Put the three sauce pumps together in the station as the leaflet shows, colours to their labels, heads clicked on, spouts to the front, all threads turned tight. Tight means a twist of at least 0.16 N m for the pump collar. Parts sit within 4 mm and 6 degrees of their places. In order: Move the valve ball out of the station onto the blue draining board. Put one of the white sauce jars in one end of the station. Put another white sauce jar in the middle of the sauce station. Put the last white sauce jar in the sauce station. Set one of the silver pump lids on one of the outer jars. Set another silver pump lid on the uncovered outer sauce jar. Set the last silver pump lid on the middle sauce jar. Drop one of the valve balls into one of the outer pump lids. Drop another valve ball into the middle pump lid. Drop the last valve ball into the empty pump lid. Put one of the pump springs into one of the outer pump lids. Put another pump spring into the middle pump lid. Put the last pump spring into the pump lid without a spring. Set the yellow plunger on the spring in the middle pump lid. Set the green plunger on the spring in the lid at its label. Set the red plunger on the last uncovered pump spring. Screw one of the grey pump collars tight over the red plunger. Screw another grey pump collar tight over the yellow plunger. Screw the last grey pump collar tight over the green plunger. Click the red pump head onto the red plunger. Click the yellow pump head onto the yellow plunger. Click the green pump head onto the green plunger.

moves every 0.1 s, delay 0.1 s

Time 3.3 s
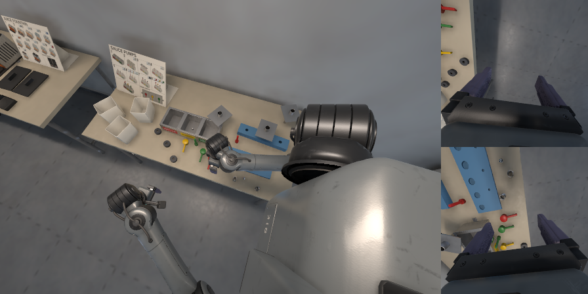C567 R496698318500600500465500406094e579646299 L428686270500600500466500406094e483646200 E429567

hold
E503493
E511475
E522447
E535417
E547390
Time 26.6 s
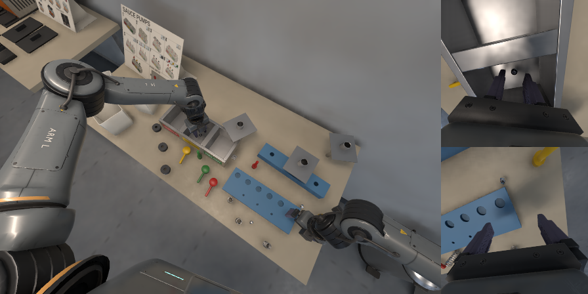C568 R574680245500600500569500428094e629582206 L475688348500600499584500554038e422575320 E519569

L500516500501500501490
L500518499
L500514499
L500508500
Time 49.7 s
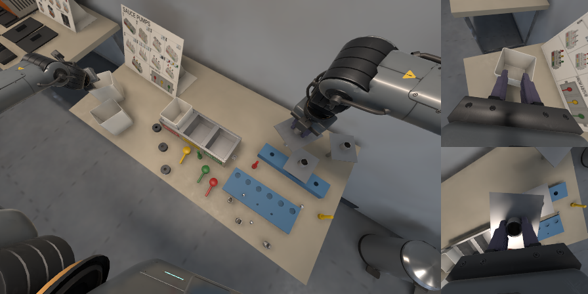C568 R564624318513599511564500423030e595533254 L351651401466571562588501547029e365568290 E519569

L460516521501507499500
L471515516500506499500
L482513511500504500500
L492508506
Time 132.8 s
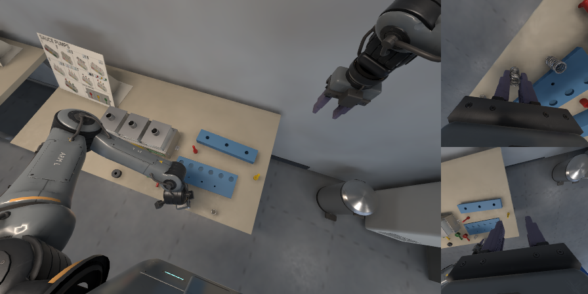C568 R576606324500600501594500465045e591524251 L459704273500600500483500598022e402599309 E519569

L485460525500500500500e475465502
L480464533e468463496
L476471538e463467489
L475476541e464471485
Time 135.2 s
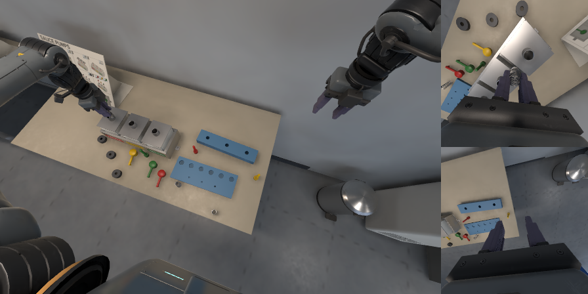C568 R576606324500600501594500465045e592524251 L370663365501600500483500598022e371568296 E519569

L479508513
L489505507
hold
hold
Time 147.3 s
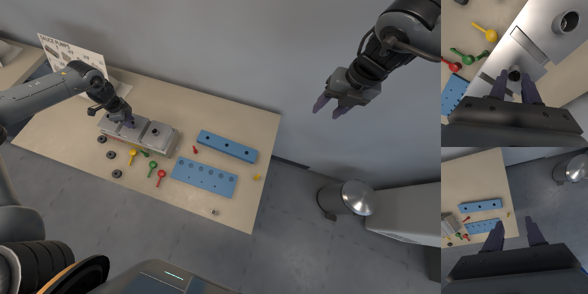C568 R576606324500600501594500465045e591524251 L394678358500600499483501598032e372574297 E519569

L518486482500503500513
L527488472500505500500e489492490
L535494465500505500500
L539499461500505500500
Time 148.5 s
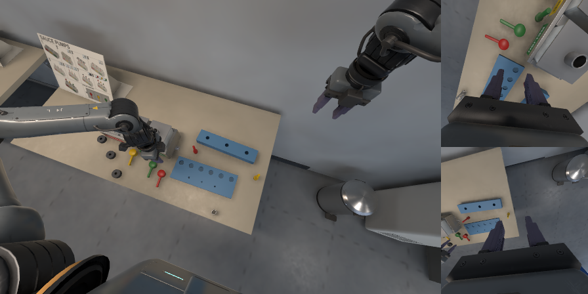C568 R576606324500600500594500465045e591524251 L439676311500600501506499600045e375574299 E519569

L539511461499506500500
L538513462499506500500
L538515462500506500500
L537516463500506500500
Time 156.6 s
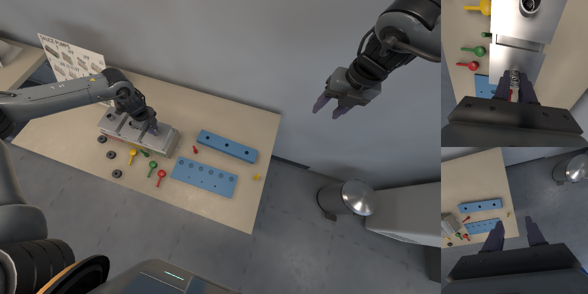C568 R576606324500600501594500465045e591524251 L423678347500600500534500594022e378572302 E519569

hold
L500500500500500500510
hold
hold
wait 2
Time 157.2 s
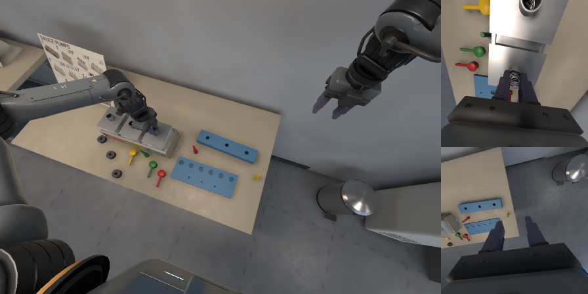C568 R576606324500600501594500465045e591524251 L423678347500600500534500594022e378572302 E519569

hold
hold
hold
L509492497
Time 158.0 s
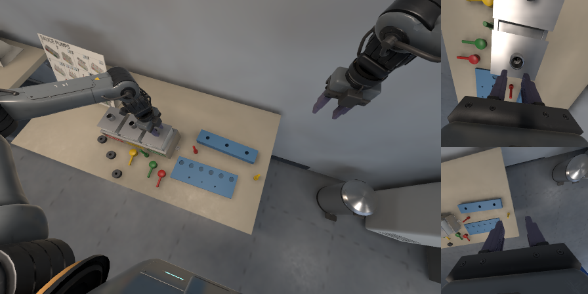C568 R575606324500600501594500465045e591525251 L433674343500600500534500594032e382571305 E519569

L548505482e527504517
L548506482e530506517
L548507481e534508517
L548507481e536507516
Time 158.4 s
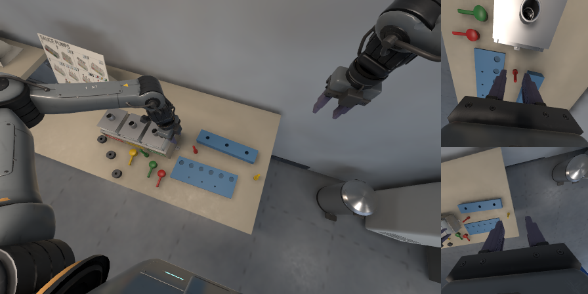C568 R576606324500600501594500465045e591524251 L455676334500600500534500594035e396574313 E519569

L547506481
L547506481
L547506482
L548506482
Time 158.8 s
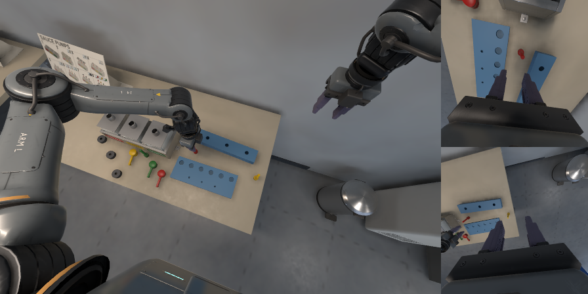C568 R576606324500600500594500465045e591524251 L475679325500600500534500594035e413578318 E519569

L548506482
L548506481e545508503
L547507481e547506501
L547507482
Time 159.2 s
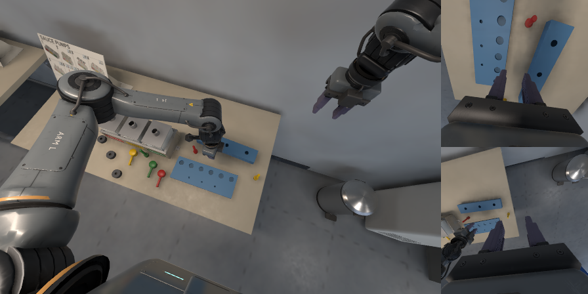C568 R576607324500600501594500465045e591525251 L497682317500600500534500594035e433582319 E519569

L547506482
L548505481
L548506481
L547507482
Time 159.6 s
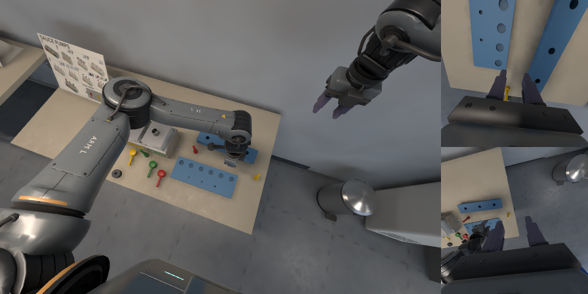C568 R576606324500600501594500465045e591524251 L518684308500600500534500594035e454586315 E519569

L546508482
L544509483e544506479
L541511484e541504477
L530512489e530506480
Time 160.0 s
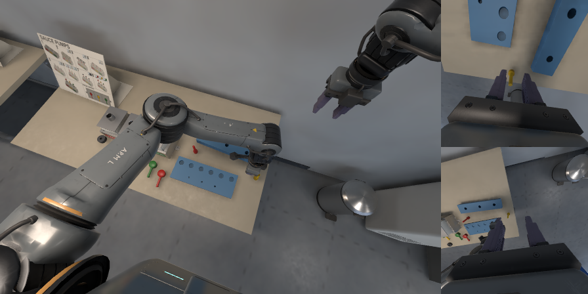C568 R576606324500600500594500465045e591524251 L538688300500600500534500594035e474589305 E519569

L518513493
L507508497
hold
L500500501
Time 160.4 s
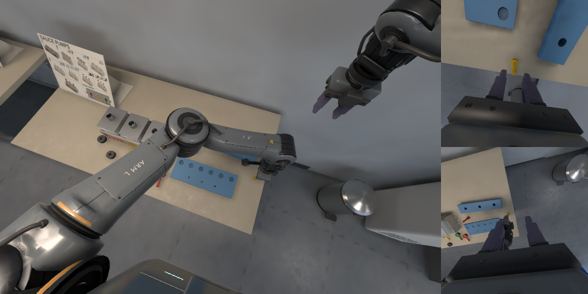C568 R576606324500600500594500465045e591524251 L545693297500600500534500594035e479592301 E519569

hold
hold
hold
hold
L500508500500500500493
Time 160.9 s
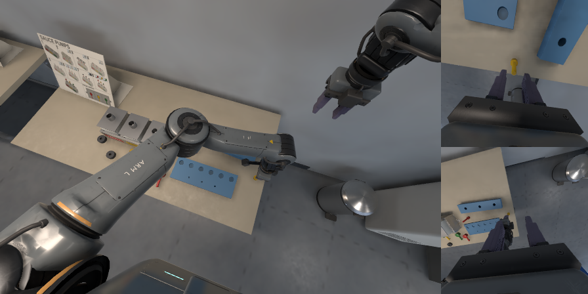C568 R576606324500600501594500465045e591524251 L545693298500600500534500594035e479592301 E519569

L500516499500500500491
L500519498
L500518499
L500515500
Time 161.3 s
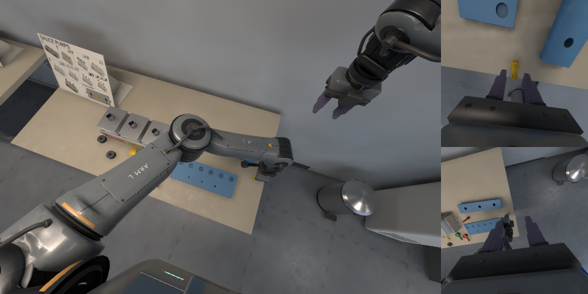C568 R576606324500600501594500465045e591524251 L545700297500600500534500594026e480596298 E519569

L500512500
hold
L500502500
L500500501
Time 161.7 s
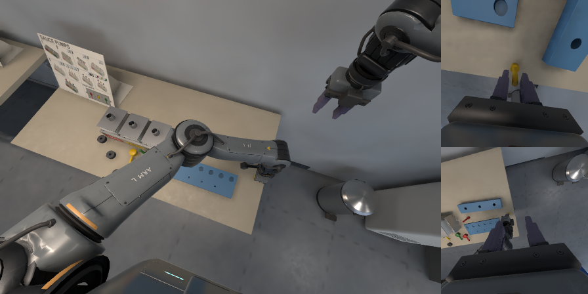C568 R576606324500600501594500465045e591524251 L545703297500600500534500594026e481598297 E519569

L500500501500500500481
hold
hold
hold
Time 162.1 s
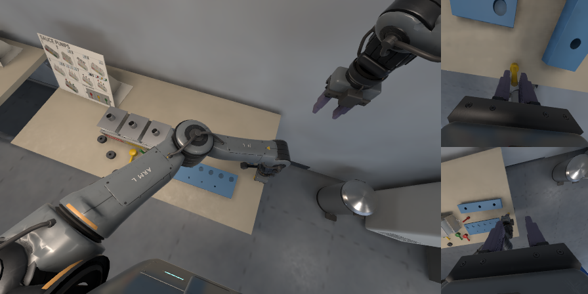C568 R576606324500600501594500465045e591524251 L545704297500600500534500594011e481598297 E519569

hold
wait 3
L494488502
L486475505
L474469511
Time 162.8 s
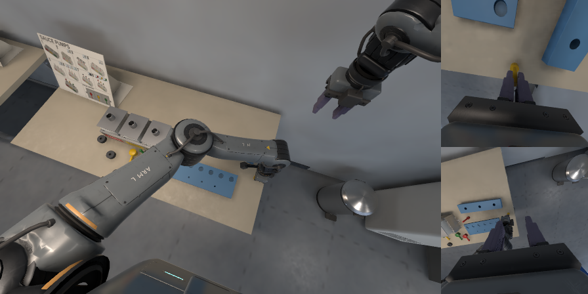C568 R576606324500600500594500465045e591524251 L543700298500600500534500594010e477595301 E519569

L465469513
L458471515e459480527
L456474516e455478524
L456475517
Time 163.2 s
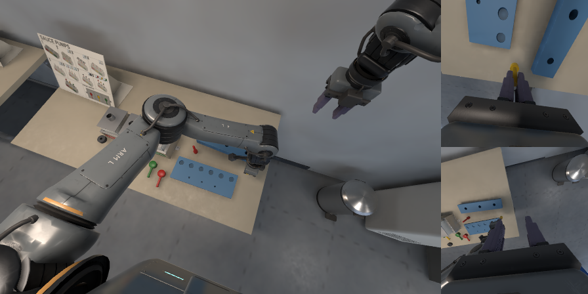C568 R576606324500600501594500465045e592524251 L527687304500600500534499594010e458586313 E519569

L455476517
L455476517
L455477517e456475509
L456476517e459469506
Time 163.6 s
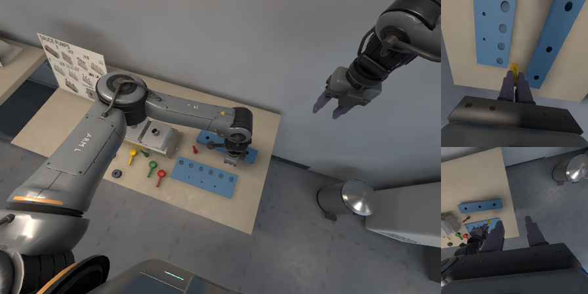C568 R576606324500600501594500465045e592524251 L507676312500600500534500594010e438577319 E519569

L456476517e456474502
L455477517e455480499
L455477517
L455478517e457479492
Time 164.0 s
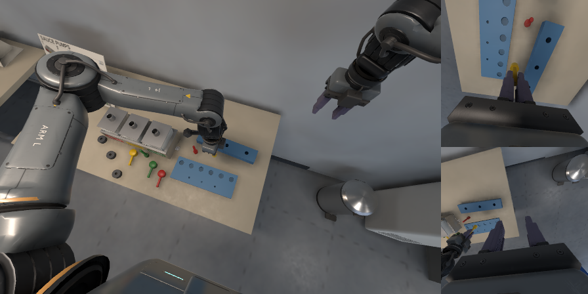C568 R576607324500600501594500465045e592525251 L488665320500600500534500594010e417567319 E519569

L454479517e459475489
L453482518e458481486
L452486519e459489484
L451492518
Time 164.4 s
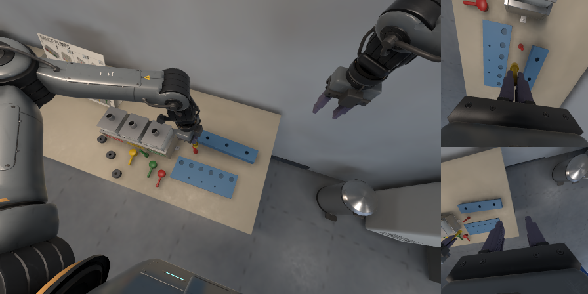C568 R576606324500600501594500465045e591524251 L467656328500600500534500594010e398559313 E519569

L451495519
L450498519
L450499519
L450499519e474500481
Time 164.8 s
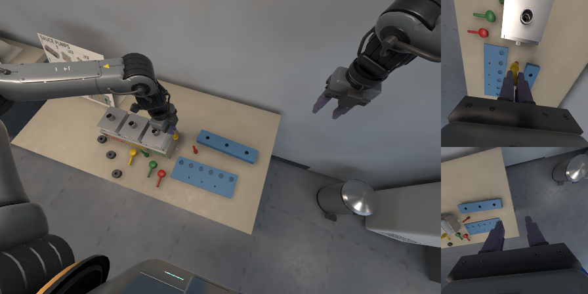C568 R576606324500600501594500465045e592524251 L445654337500600500534500594010e382560305 E519569

L450499519e476499481
L450499520
L450500519
L450500519
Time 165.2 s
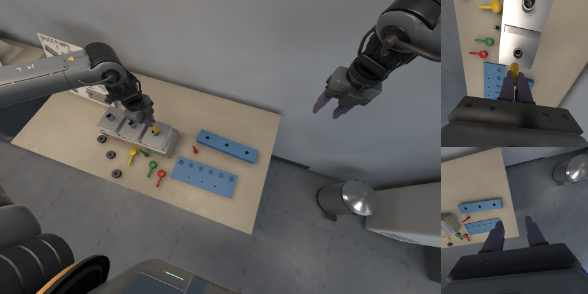C568 R576606324500600501594500465045e591524251 L423654345500600500535500594010e372560297 E519569

L451501519
L453504518
L456508516
L467509513
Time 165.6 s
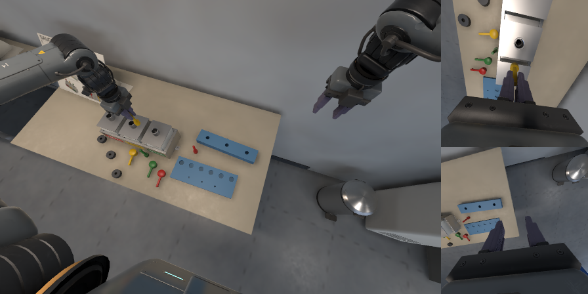C568 R576606324500600501594500465045e591524251 L402655354500600500534500594010e369563293 E519569

L478508509
L489505504
hold
L500500500
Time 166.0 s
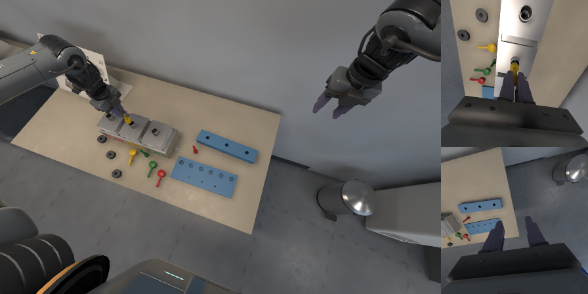C568 R576606324500600501594500465045e591524251 L393658357500600500534500594010e368564293 E519569

hold
hold
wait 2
L501504501
L501509502
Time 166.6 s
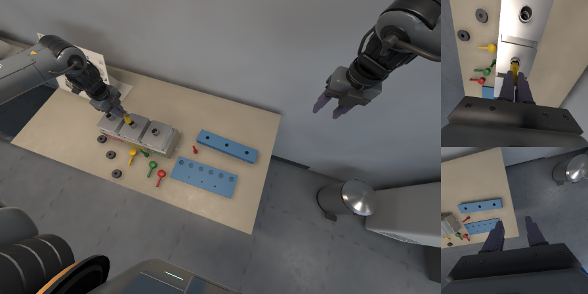C568 R576606324500600501594500465045e591524251 L394659357500600500534500594010e369564294 E519569

L501514502
L500517501
L500520500
L500521500501500500500
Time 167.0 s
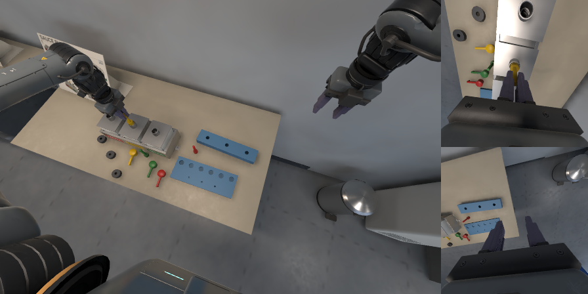C568 R576606324500600501594500465045e591524251 L394666358500600500534500594010e370566295 E519569

L500513500
hold
hold
L500501500500500500514
hold
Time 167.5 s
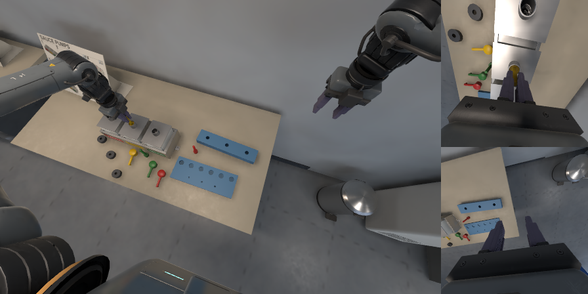C568 R576606324500600501594500465045e591524251 L394669358500600500534500594010e371567296 E519569

hold
hold
hold
hold
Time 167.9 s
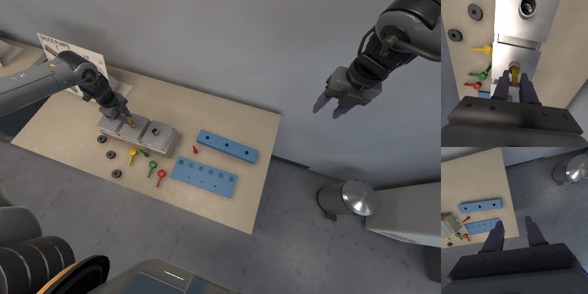C568 R576606324500600501594500465045e591524251 L394670358500600500534500594024e371567296 E519569

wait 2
L500488500
L501476500
L504470498e495488494
L510469492
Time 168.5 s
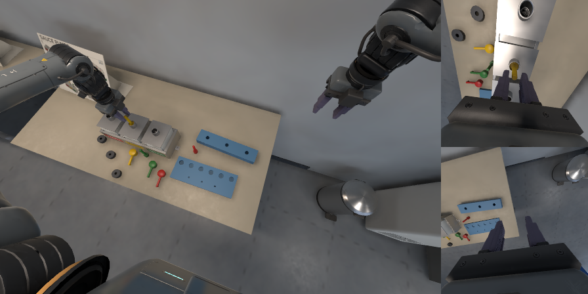C568 R576606324500600501594500465045e591524251 L394661357500600501534499594024e369564294 E519569

L521474484
L530481478
L535488474
L537494473
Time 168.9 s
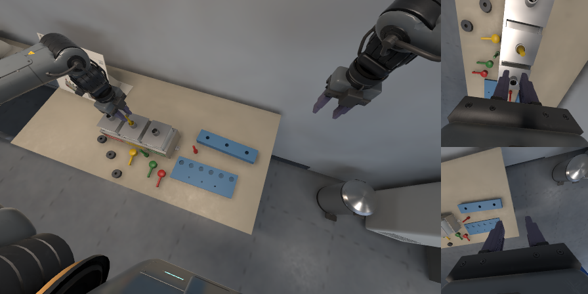C568 R576606324500600501594500465045e591524251 L406652348500600501534499594024e366562291 E519569

L535499474
L532502477e503497504
L523507483
L514509490
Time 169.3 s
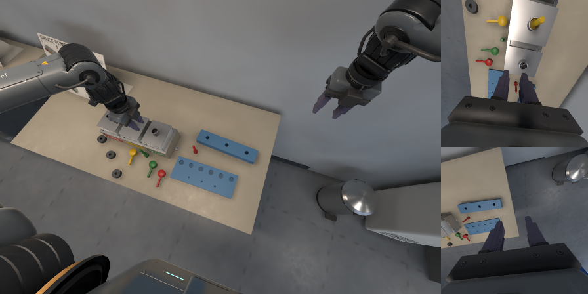C568 R576606324500600501594500465045e591524251 L419653338500600501534499594024e367562292 E519569

L506507495
hold
hold
hold
B500504503
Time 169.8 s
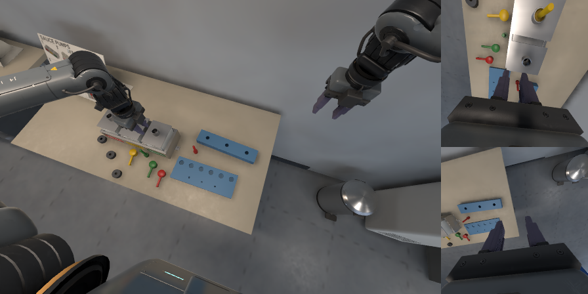C568 R576607324500600501594500465045e592524251 L421655337500600500534500594024e368563293 E519569

B502514510
B503528520
B504541530
B505551538
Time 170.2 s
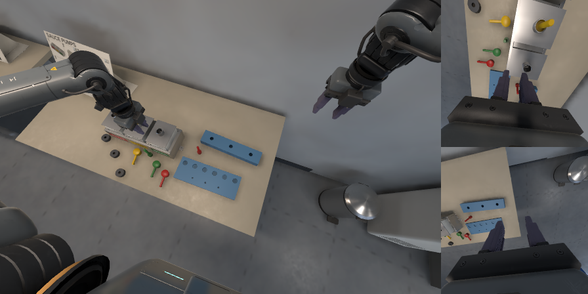C568 R576606324500600501594500465045e588524254 L421655337500600500534500594024e364563292 E519569

B505557542
B505559543
B505556541
B504549537
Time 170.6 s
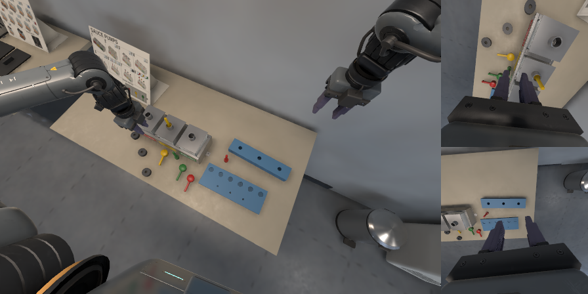C568 R575607324500600501594500465045e588524254 L421655337500600500534500594024e364563292 E519569

B503539530
B502527520
B501513509
hold
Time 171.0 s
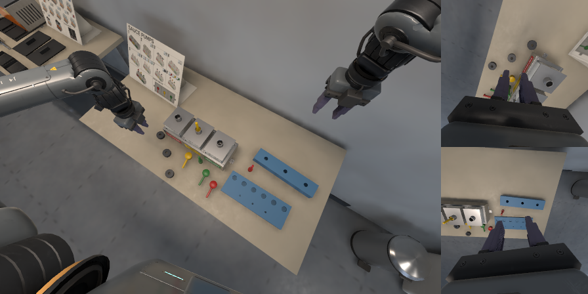C568 R575607324500600500594500465045e591524251 L421654337500600500534500594024e368563293 E519569

hold
hold
hold
hold
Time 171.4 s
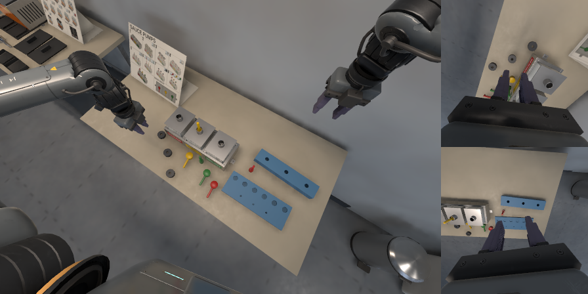C568 R576606324500600501594500465045e591524251 L421655337500600500534500594024e368563293 E519569

hold
L513501496500492500510
L526504492500483500500
L536514490500477500500
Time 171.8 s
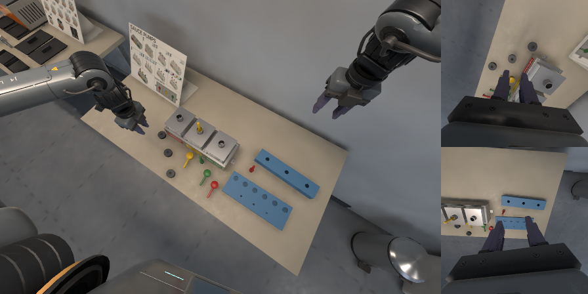C568 R575607324500600501594500465045e592524251 L425655336500600500526500596024e371563295 E519569

L541524488500473500500
L543528487500472500500
L542529487500472500500e531510525
L542529487500471499500e535512524
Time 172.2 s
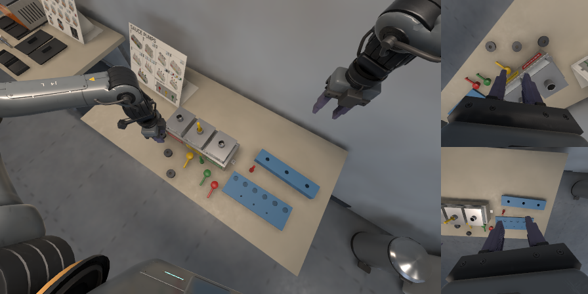C568 R576607324500600500594500465045e591524251 L442665330499600500486500599034e383567306 E519569

L542530487500471499500
L542530487500471499500
L541530488500471500500
L539531489500472500500
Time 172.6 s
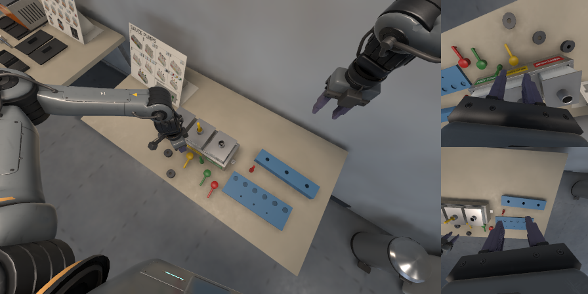C568 R576607324500600500594500465045e591524251 L461679324500600500445500584034e400576314 E519569

L535530490500474500500
L524526492500480499500
L513520495500486499500e516512502
L505511499501492500500e508505501
